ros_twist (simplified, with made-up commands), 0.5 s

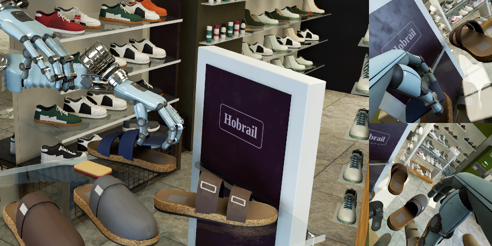R 505 -25 1388, 0 0 -100, 100 0 0, 108, tips 16 23 126, 25 155 127, 7 155 127, -11 156 122, -28 156 103. L 627 202 1211, 4 -9 -99, -94 -33 -1, 47, tips 16 -57 128, 25 -121 127, 6 -121 127, -11 -120 123, -28 -119 106. Camera 1387 -826 1692, -52 79 -32, 83 56 5

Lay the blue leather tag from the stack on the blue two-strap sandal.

right_twist: {linear: {x: 0.000, y: 0.000, z: 0.000}, angular: {x: 0.00, y: 0.00, z: 0.00}}
right_gripper: {position: 0.108}
right_thumb: {thumb_x: 0.000, thumb_y: 0.000, thumb_z: 0.000}
right_index: {index_x: 0.000, index_y: 0.000, index_z: 0.000}
right_middle: {middle_x: 0.000, middle_y: 0.000, middle_z: 0.000}
right_ring: {ring_x: 0.000, ring_y: 0.000, ring_z: 0.000}
right_little: {little_x: 0.000, little_y: 0.000, little_z: 0.000}
left_twist: {linear: {x: 0.001, y: 0.001, z: -0.003}, angular: {x: 0.00, y: 0.00, z: 0.01}}
left_gripper: {position: 0.032}
left_thumb: {thumb_x: 0.000, thumb_y: 0.000, thumb_z: 0.000}
left_index: {index_x: 0.000, index_y: 0.000, index_z: 0.000}
left_middle: {middle_x: 0.000, middle_y: 0.000, middle_z: 0.000}
left_ring: {ring_x: 0.000, ring_y: 0.000, ring_z: 0.000}
left_little: {little_x: 0.000, little_y: 0.000, little_z: 0.000}
